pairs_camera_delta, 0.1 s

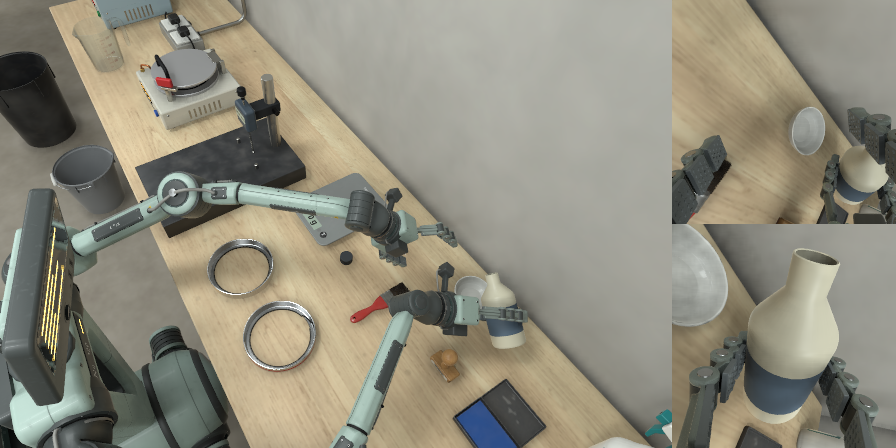R 345 188 908, 87 17 45, 48 -17 -86, 64. L 204 64 976, 66 36 67, 75 -38 -54, 116. Camera 1823, 0 -60 -80

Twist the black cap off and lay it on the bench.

R: position x=-1 y=+2 z=+1 rotation rx=-3.0 ry=+0.8 rz=-0.6 grip=-14 | L: position x=+0 y=+0 z=+0
